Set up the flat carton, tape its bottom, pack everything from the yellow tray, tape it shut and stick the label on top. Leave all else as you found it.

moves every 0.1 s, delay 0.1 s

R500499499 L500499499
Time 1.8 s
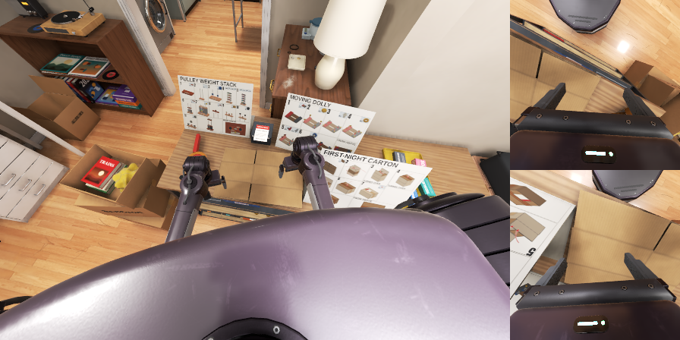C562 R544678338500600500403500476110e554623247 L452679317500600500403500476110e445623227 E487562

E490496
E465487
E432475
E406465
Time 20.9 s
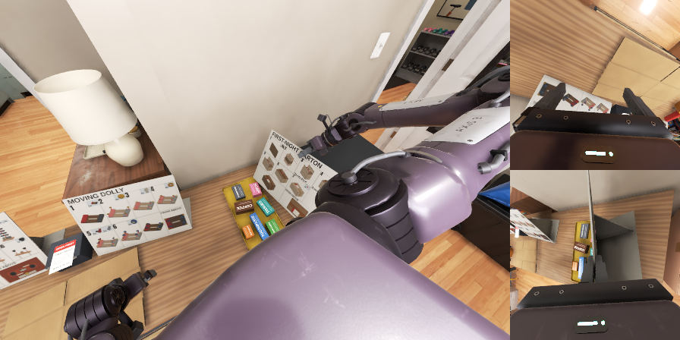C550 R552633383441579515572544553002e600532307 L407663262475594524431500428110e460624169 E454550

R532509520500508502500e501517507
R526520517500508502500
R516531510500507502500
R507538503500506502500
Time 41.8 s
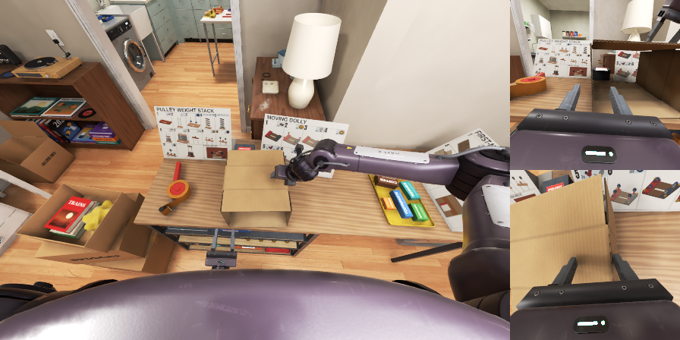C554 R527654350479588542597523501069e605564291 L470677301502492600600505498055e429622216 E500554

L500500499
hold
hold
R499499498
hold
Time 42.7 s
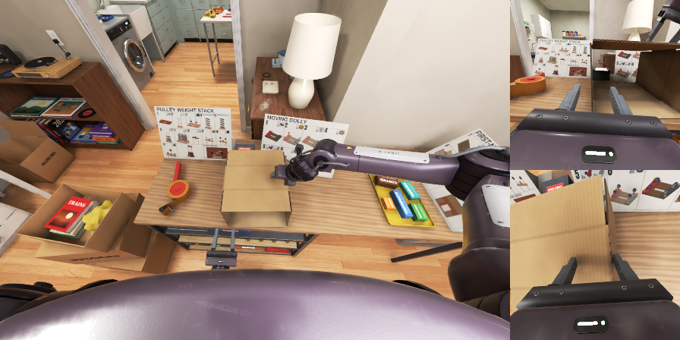C554 R527654350479588542597523501069e605563291 L469677303502491600600503499055e431622216 E500554

L496499531500500493500e503502507
L496499532500500495500
L498500530
L499500524500500499500
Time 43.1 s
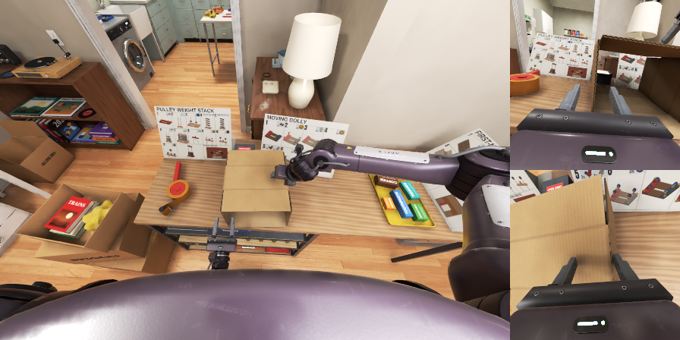C554 R527654350479588542597523501069e605563291 L468677317501491600600495499055e432623221 E500554

L499499517
L500499508
hold
hold
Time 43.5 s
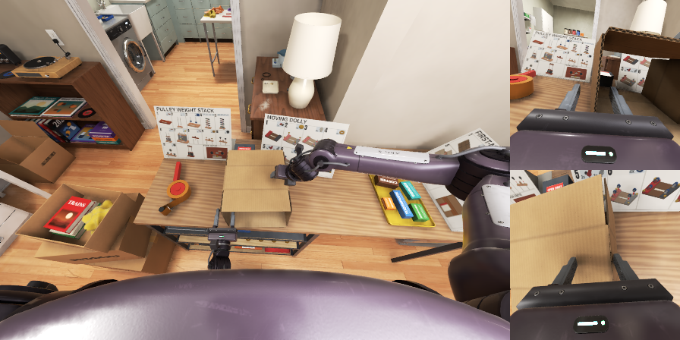C554 R527654350479588542597523501069e605563291 L468677323501491600600494499055e432624223 E500554

hold
hold
L499499499
L499499498
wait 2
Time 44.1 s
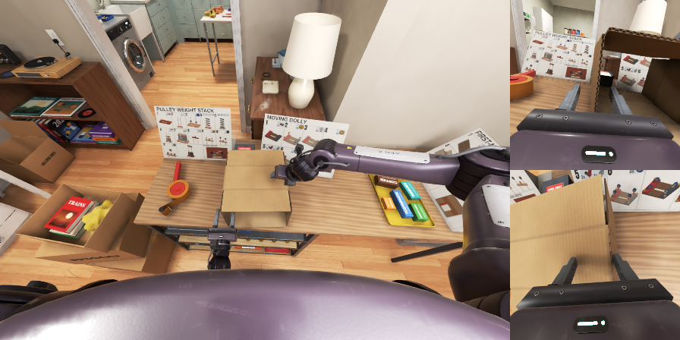C554 R527654350479588542597523501069e605563291 L468677323501491600600495499055e432624223 E500554

hold
L499499499500500500460
L499499499500500500460
L499500499500500500460
hold
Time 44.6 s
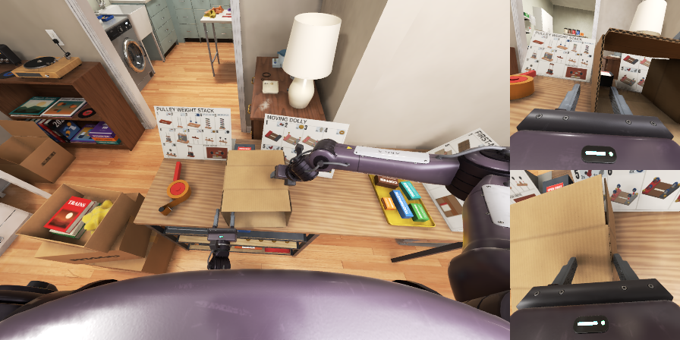C554 R527654350479588542597523501069e605563291 L468677323501491600600495499055e432624223 E500554

hold
L500499500500500500460
L500499500500500500470
hold
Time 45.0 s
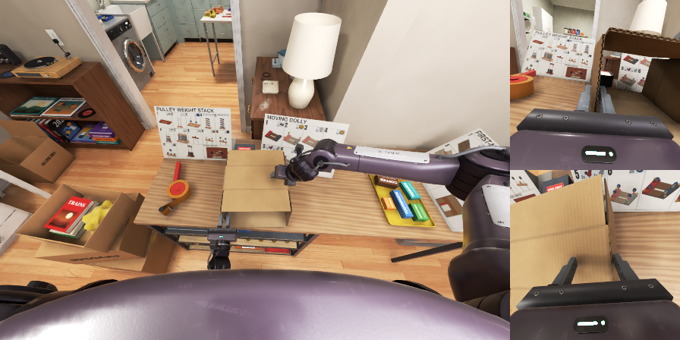C554 R527654350479588542597523501069e605563291 L468677323501491600600495499015e432624223 E500554

hold
R499499499
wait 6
R499498499
R499496499
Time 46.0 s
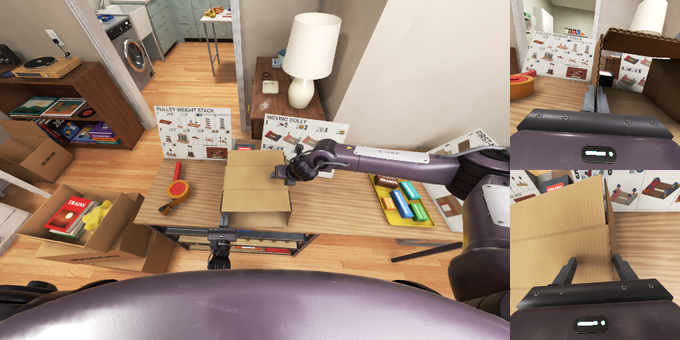C554 R527654350479588542597523501069e605563291 L468677323501491600600495499003e432624223 E500554

R499490499
R500484499
R500477498502500501500
R501469497505499502500e513488491
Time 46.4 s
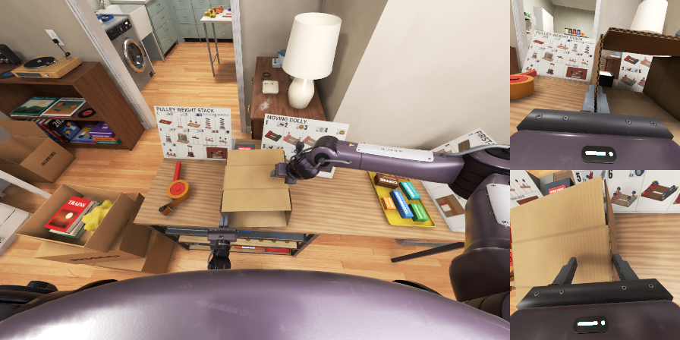C554 R527649350479588543597523501069e607561290 L468677323501491600600495499003e432624223 E500554

R507471488511497505500e525489475
R513483474517495508500e538500452
R517492462519495509500e543511434
R518500456518495507500e534512433
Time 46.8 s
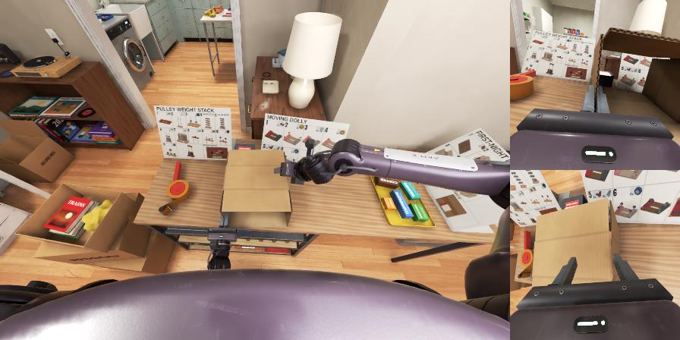C555 R531639342469576557595531511069e622560271 L468677323501491600600495499003e432624223 E500554

R516508453517495503500
R512516450515495500500
R509524448513495497500 L498500500
R506531450514495495500
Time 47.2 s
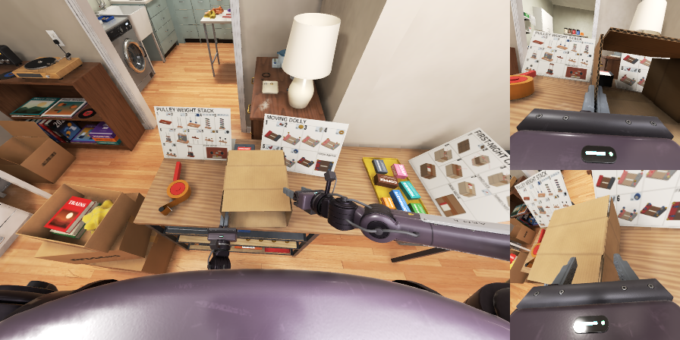C554 R537643323461560570592530525069e628564253 L468677323501491600600495499003e431624224 E500554

R503536456516495494500
R500541462519495494500
R496544468524494495500e468563514
R493542475527494497500e462566502
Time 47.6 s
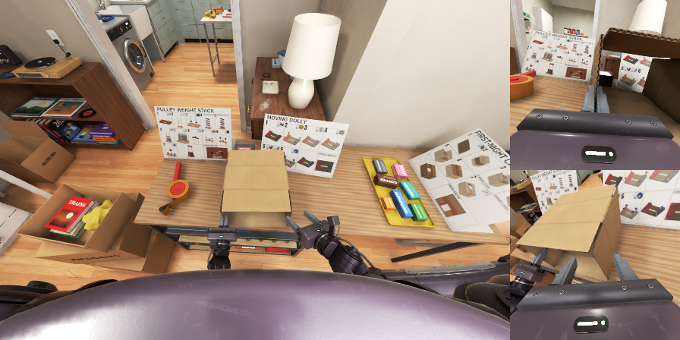C554 R538660305459544580591514539069e620585257 L468677323501491600600495499003e432624224 E500554

R492534487526497500500e461561485
R493527495524500503500e460554474
R494520502522501504500e460546467
R496512512519503503500e463535467
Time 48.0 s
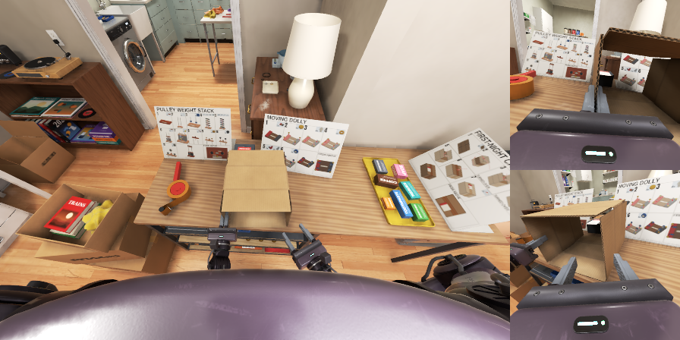C554 R536674300455510589589499545069e602609247 L468677323501491600600495499003e432624224 E500554

R500507519513504502500e470524475
R501503522506503501500e484511489
R502501526e497502499
R503500533e501499503
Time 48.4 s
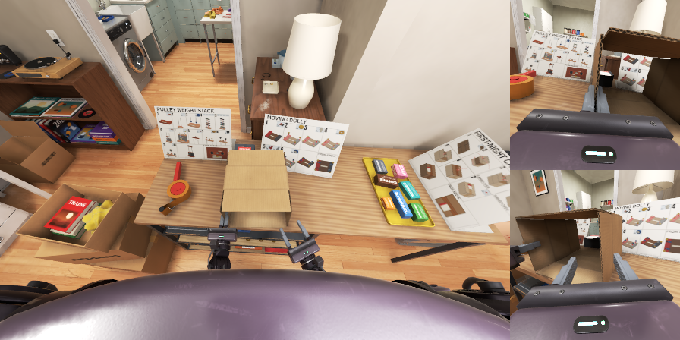C554 R536677309459493591591495541069e594615241 L468677323501491600600495499003e432624224 E500554

R505499535e502499503
R506498529e501499503
R505499519
R503499509
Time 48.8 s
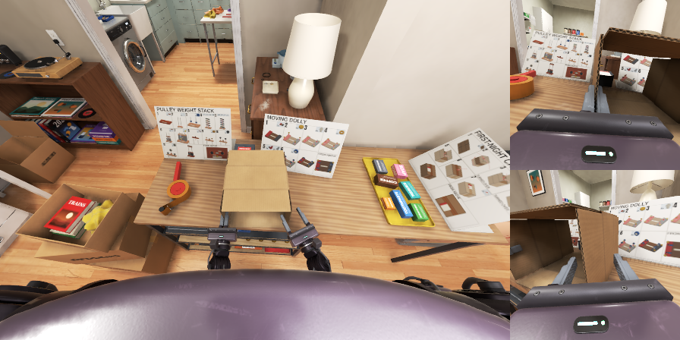C554 R538677323459493591591495541069e594615242 L468677323501491600600495499003e432624224 E500554

R500499501
hold
hold
hold
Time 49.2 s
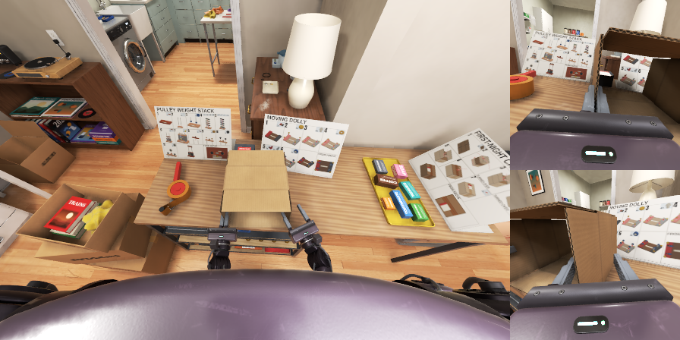C554 R538677324459493591591495541069e595615242 L468677323501491600600495499003e432624224 E500554

R500500499500500500460
R501500499500500500460
R502499499500500500460
R503499499
R504500500500501500500
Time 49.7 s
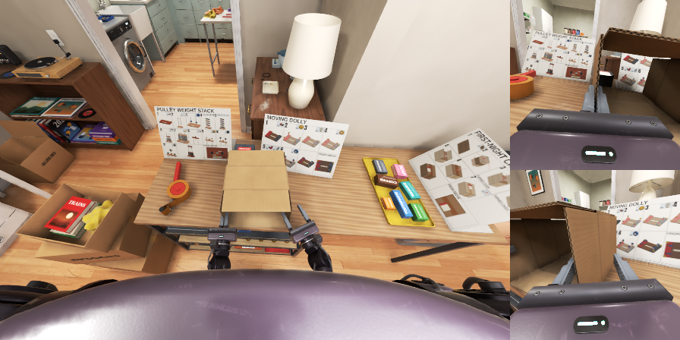C554 R539677324459494591591495541062e595615242 L468677323501491600600495499003e432624224 E500554

R504500500501501500460
R504499499501501500460
R504499499
R503499499500500500500 L498500500500501500500
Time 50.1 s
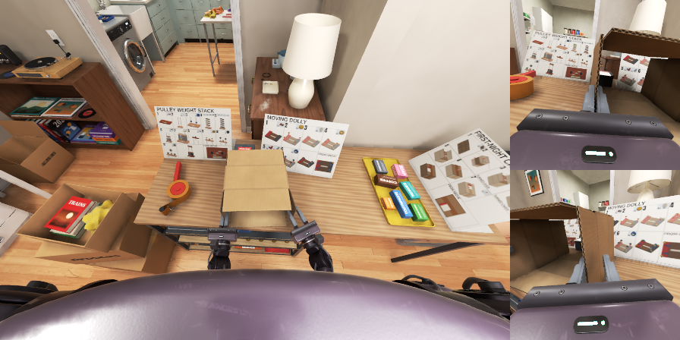C554 R541677324460493592592495539028e595615242 L468677323501491600600495498003e432624224 E500554

R501498499499500500500 L497498499499502501500
R500489495497500500500 L494489496497505500500
R498479490494499500500 L494479492494510499500
R498469491490499500500e540468506 L492470492491514499500
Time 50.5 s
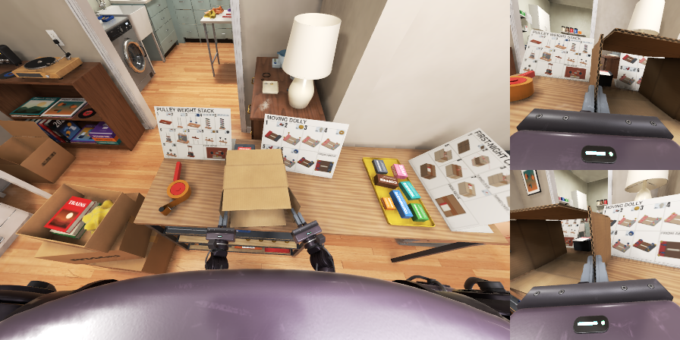C554 R541674323461497592592497538003e602610241 L466674322507495600600495493003e418620222 E500554

R498463493487499500500e542461508 L491465494488516498500
R497461498484499500500 L490461500485516496500
R496458503481499501500 L489457505482516495500
R494456508478499501500 L489455510479514495500
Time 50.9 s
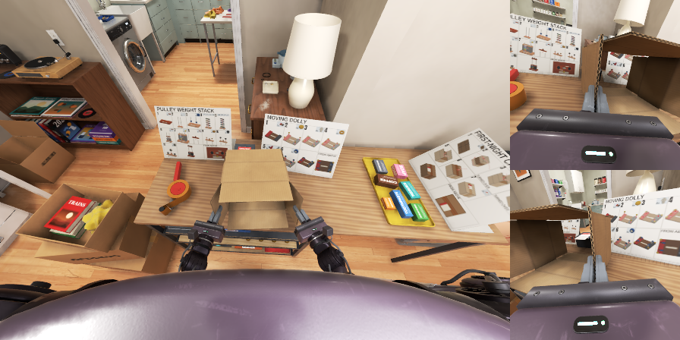C554 R541658322461519590592506538002e620590244 L463658321529516594595487473003e388599226 E500554

R492455512476499501500 L490455513476510496500
R492461513477499501500 L493461515478505497500
R493469514481498501500 L496469514481502499500
R493475514483498502500 L497474514483501499500
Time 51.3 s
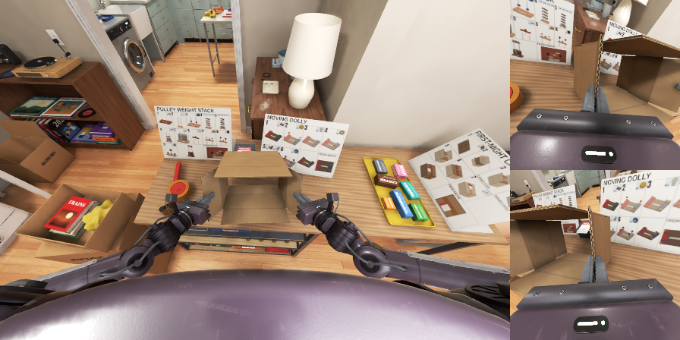C554 R538641327462549578592519533002e629571246 L459641326540545579591472470003e373573235 E500554

R493479516484497501500 L497478514483501499500e494475516
R493484520484496501500e497492524 L497483515483500498500e499488518
R494487523483496501500e493496534 L497486517483499498500e502500520
R494488528482495501500e486500543 L497488520481498498500e506511527
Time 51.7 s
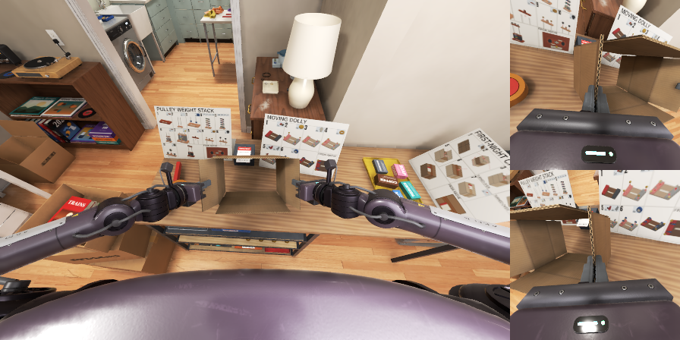C554 R536633335461568562592527529003e627567256 L457633333539565566592465480003e372567243 E500554

R493492536478494500500e477505555 L495490523478496497500e513521537
R492495539476493499500 L495494523476494497500e519525545
R491501536476493498500 L495499520476493497500
R490505531477493498500e454489559 L495503515477493496500
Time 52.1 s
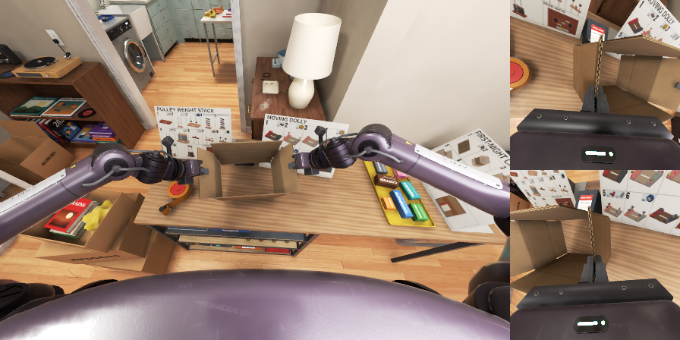C555 R533630351458585532590535526002e613568281 L454630342536583543592460500003e379576260 E500554

R491509525480494498500e453478552 L496507510480494495500
R492510521482495498500e448479546 L497509508482495495500e517500530
R494512513488497499500e458489531 L499511505488497497500e511495522
R497513506 L501512503496498498500e504495510
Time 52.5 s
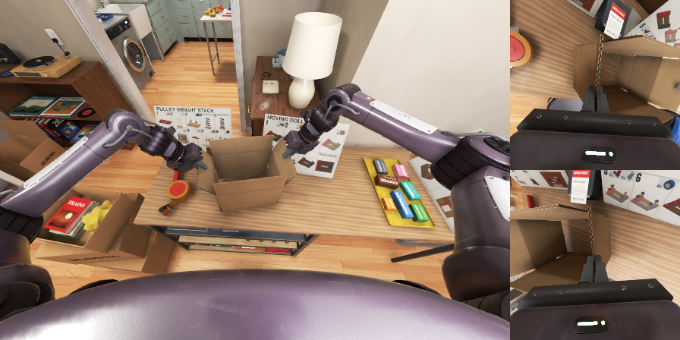C555 R529634362461592501590538522002e594560299 L451634347538591519589459520003e386576272 E500554

R500511499500499501500 L503509499500499498500e500498501
L506505498e501501501
hold
hold
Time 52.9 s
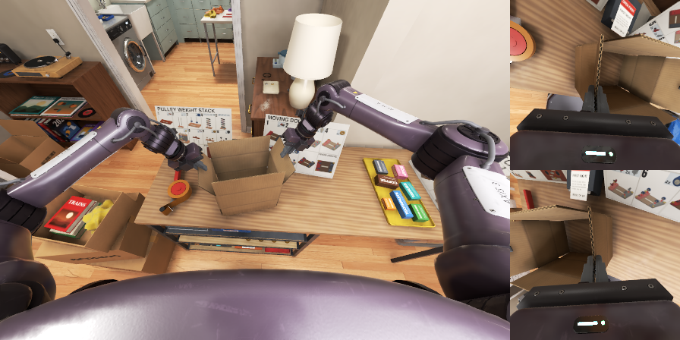C554 R529635364459591499589540522002e593560301 L450637348537591518589460522003e386575274 E500554

R503511499500500499540 L507503502501500498540
R503511498501500498540 L507503501501500497540
R503510498501500498540 L508503500501500497540
R503510498500500499540 L507502500501500498540
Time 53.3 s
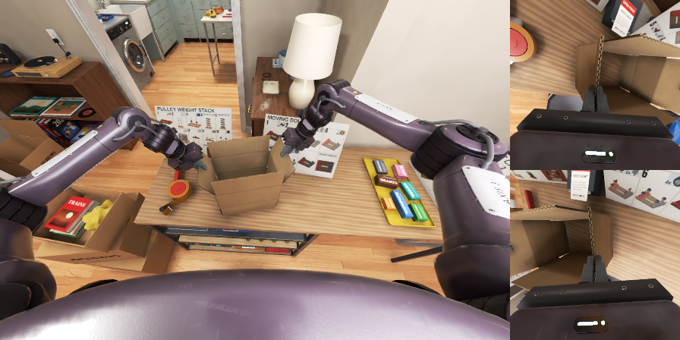C554 R528635364459591499589540522003e593560301 L451637348538591518589459522011e386575274 E500554

R503507498501500499535 L502500500501500499532
hold
hold
hold
